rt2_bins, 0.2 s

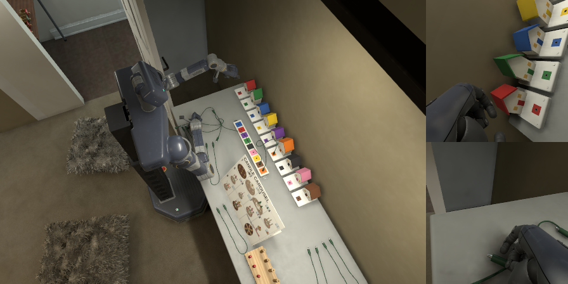R 234 226 4, -34 31 -89, 67 74 0, 31, tips 14 15 107, 16 78 108, 6 44 74, -10 40 66, -21 39 60. L 585 326 192, 17 29 -94, -86 50 0, 12, tips 18 -28 106, 18 -65 107, 7 -44 75, -10 -41 66, -21 -39 59. Base. Camera 79 -742 1607, 14 43 -89, 93 -37 -3

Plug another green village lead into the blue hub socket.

0 128 128 131 128 128 128 173 129 129 128 128 128 128 128 128 128 128 128 128 128 128 128 128 128 128 128 128 128 223 128 128 128 128 128 128 128 128 128 128 128 128 128 128 128 128 128 128
